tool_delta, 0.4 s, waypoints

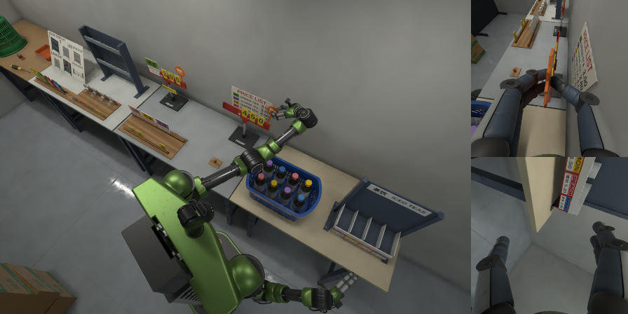R 518 1334 88, 83 39 40, 16 -85 50, 126, tips 0 -75 146, 12 74 147, -12 74 147. L 205 1068 937, -78 52 36, 45 5 89, 0, tips 0 8 145, 12 -7 146, -12 -7 146. Base. Camera 1442, -1 86 52, 100 1 0

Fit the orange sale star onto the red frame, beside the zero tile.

R500500500i500500500m500500500 L503499513500490501501t500486493i500512495m500511495 B500500500
